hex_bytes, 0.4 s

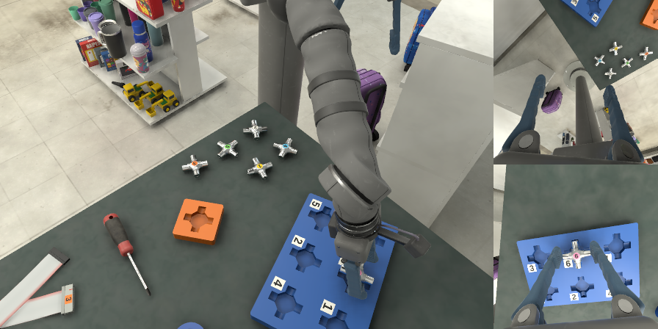R 202 684 289, 24 96 -12, -45 0 -89, 61. L 207 447 648, 0 100 0, -100 0 8, 124. Camera 747, -1 78 62, 100 2 0

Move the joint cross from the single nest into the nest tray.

7FF7FB8257F67F480C92D8007FF800800800800000
